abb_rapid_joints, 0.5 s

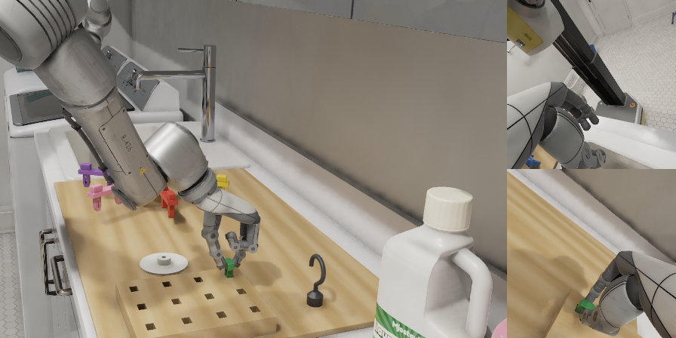R joints 73 90 -120 119 9 -31 105, 543 -436 72, 0 0 -100, 100 -5 0, 3, tips 16 36 134, 17 63 136, 7 47 80, -11 43 71. L joints 84 92 -98 101 135 -87 -121, 444 485 186, 0 0 -100, 73 69 0, 38, tips 14 -23 134, 26 -77 136, 7 -77 136, -11 -43 71. Torso joints 888. Base. Camera 146 -1330 541, 42 86 -30, 90 -42 4
T_ROB_R: MoveAbsJ [73.0,90.4,-119.5,118.9,8.7,-31.2,105.0], vmax, fine, tool0;
T_ROB_R: g_MoveTo 2.6;
T_ROB_R: Set_thumb [16.2,36.1,133.8];
T_ROB_R: Set_index [17.3,62.6,135.7];
T_ROB_R: Set_middle [7.1,47.2,80.0];
T_ROB_R: Set_ring [-10.6,43.3,71.1];
T_ROB_L: MoveAbsJ [84.2,91.8,-98.5,101.4,135.3,-86.9,-121.4], vmax, fine, tool0;
T_ROB_L: g_MoveTo 37.7;
T_ROB_L: Set_thumb [14.1,-23.5,134.2];
T_ROB_L: Set_index [26.1,-77.4,135.6];
T_ROB_L: Set_middle [7.1,-77.4,135.5];
T_ROB_L: Set_ring [-11.0,-43.3,71.2];
Set_torso [887.8];
Set_base [0.0,0.0,0.0];

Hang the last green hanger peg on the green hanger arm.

T_ROB_R: MoveAbsJ [79.8,93.0,-120.7,124.4,17.9,-35.7,99.3], vmax, fine, tool0;
T_ROB_R: g_MoveTo 0.0;
T_ROB_R: Set_thumb [17.2,48.1,130.8];
T_ROB_R: Set_index [19.3,51.6,131.7];
T_ROB_R: Set_middle [7.1,47.4,73.8];
T_ROB_R: Set_ring [-10.6,43.4,65.8];
T_ROB_L: Set_thumb [13.6,-23.4,134.2];
T_ROB_L: Set_index [26.1,-77.0,135.6];
T_ROB_L: Set_middle [7.1,-76.7,135.5];
T_ROB_L: Set_ring [-11.0,-43.3,71.3];
Set_base [0.1,0.0,0.0];
